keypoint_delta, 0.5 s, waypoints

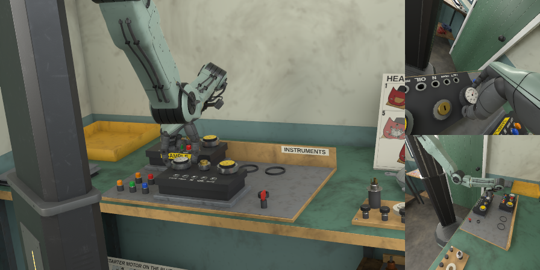R -125 643 1887, 0 100 0, -97 0 -24, 36, tips 19 18 149, 19 93 150, 8 53 90, -13 49 80. Base. Camera 747, -3 29 96, 100 9 0

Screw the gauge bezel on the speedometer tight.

R500501500481499469523500529t503538490i506462490m500500493r500500494
